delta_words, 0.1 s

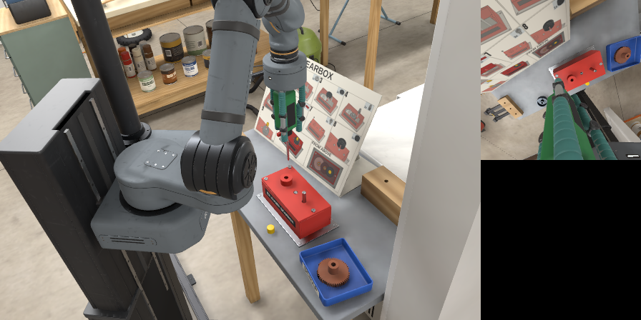R 46 647 878, -2 100 -2, 69 0 -72, 48. Base. Camera 1722, -7 64 76, 99 11 0

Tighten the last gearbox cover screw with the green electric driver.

R right 2 away 2 tipaway 0 close 10 B500500500
